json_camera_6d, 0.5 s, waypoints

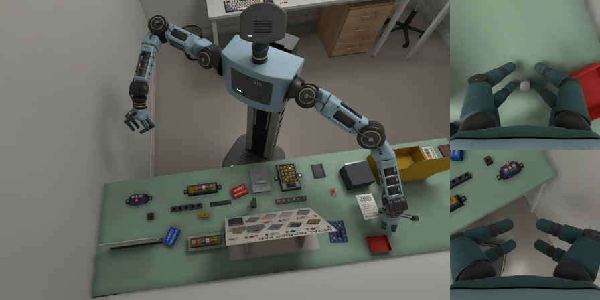R -425 -87 1213, -17 85 50, -92 -31 21, 28, tips 19 -22 109, 19 22 109, -19 22 109, -19 -22 109. L 765 333 1137, 39 54 75, -39 83 -39, 28, tips 19 22 131, 19 -22 131, -19 -23 131, -19 22 131. Base. Camera 2055, -6 -45 -89
{"right": {"position": [-0.425, -0.087, 1.213], "rotation": [-0.340, 0.429, -0.837, -0.925, -0.315, 0.214], "gripper": 0.028, "thumb": [0.019, -0.022, 0.109], "index": [0.019, 0.022, 0.109], "middle": [-0.019, 0.022, 0.109], "ring": [-0.019, -0.022, 0.109]}, "left": {"position": [0.765, 0.333, 1.137], "rotation": [0.832, 0.140, -0.536, -0.393, 0.832, -0.392], "gripper": 0.028, "thumb": [0.019, 0.022, 0.131], "index": [0.019, -0.022, 0.131], "middle": [-0.019, -0.023, 0.131], "ring": [-0.019, 0.022, 0.131]}, "base": [0.000, 0.000, 0.000]}

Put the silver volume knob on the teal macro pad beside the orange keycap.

{"right": {"position": [-0.425, -0.087, 1.212], "rotation": [-0.344, 0.429, -0.835, -0.924, -0.312, 0.220], "gripper": 0.029, "thumb": [0.019, -0.022, 0.109], "index": [0.019, 0.023, 0.109], "middle": [-0.019, 0.022, 0.109], "ring": [-0.019, -0.022, 0.109]}, "left": {"position": [0.765, 0.333, 1.137], "rotation": [0.833, 0.140, -0.536, -0.392, 0.832, -0.392], "gripper": 0.014, "thumb": [0.019, 0.015, 0.131], "index": [0.019, -0.015, 0.131], "middle": [-0.019, -0.015, 0.131], "ring": [-0.019, 0.013, 0.131]}, "base": [0.000, 0.001, 0.000]}
